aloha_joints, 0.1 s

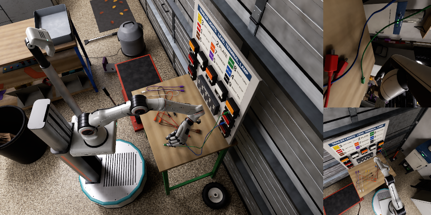R joints -7 64 59 -153 -147 -39, 553 -44 68, -83 2 -55, -3 -100 0, 8, tips 21 46 176, 22 87 178, 9 62 106, -14 57 94, -31 56 84. Torso joints 578. Base. Camera 557 -707 1564, -2 53 -85, 100 -5 -5
[-0.119, 1.125, 1.025, -2.671, -2.570, -0.675, 0.06, 0.021, 0.046, 0.176, 0.022, 0.087, 0.178, 0.009, 0.062, 0.106, -0.014, 0.057, 0.094, -0.031, 0.056, 0.084, 0.578, 0.000, 0.000, 0.000]

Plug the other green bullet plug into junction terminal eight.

[-0.119, 1.133, 1.025, -2.691, -2.540, -0.691, 0.06, 0.021, 0.045, 0.176, 0.022, 0.087, 0.178, 0.009, 0.062, 0.106, -0.014, 0.057, 0.093, -0.030, 0.056, 0.085, 0.578, 0.000, 0.000, 0.000]
